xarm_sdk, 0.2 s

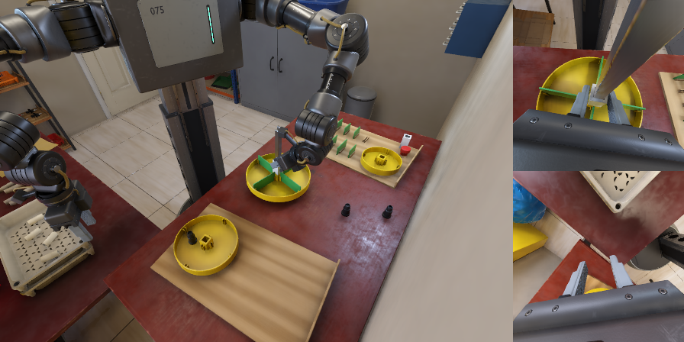R 382 -423 150, 0 0 -100, -97 22 0, 42. L 382 156 100, -70 -11 -70, -15 99 0, 32. Base. Camera 938 -217 679, -65 34 -68, 50 87 -5
right.set_servo_cartesian([381.9, -423.4, 149.9, -179.8, 0.1, -102.9])
right.set_gripper_position(322)
left.set_servo_cartesian([381.5, 155.9, 99.7, -179.8, -45.2, -171.3])
left.set_gripper_position(246)
base.move(0.0, 0.0, 0.0)

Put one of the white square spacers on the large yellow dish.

right.set_servo_cartesian([381.9, -423.2, 149.9, -179.8, 0.1, -102.9])
left.set_servo_cartesian([381.7, 155.6, 99.5, -179.8, -45.2, -171.3])
left.set_gripper_position(326)
base.move(-0.1, 0.0, 0.0)
